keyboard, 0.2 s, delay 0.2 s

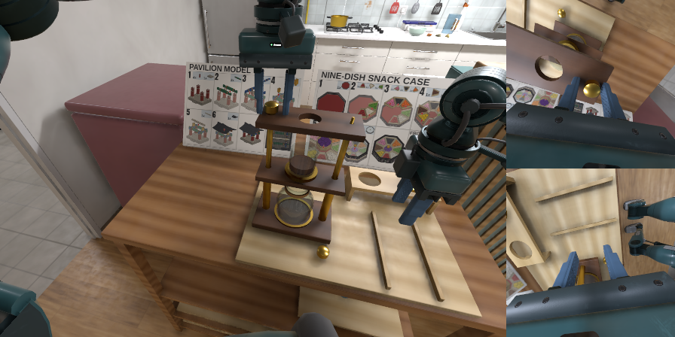R 275 320 273, 0 100 0, -23 0 -97, 43. L 36 179 393, 0 100 0, -99 0 11, 36. Base. Camera 492, 0 64 77, 100 0 0

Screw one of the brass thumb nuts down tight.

L> x36
